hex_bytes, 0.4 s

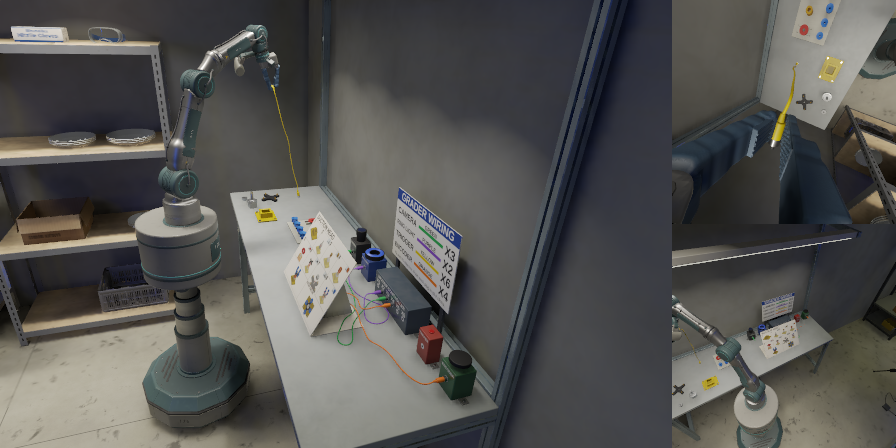R -299 296 2129, 21 94 27, -92 28 -28, 11. Base. Camera 957, 1 43 90, 100 -3 0

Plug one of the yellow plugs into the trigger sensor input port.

8709D76738097E1B4FFFE800800800
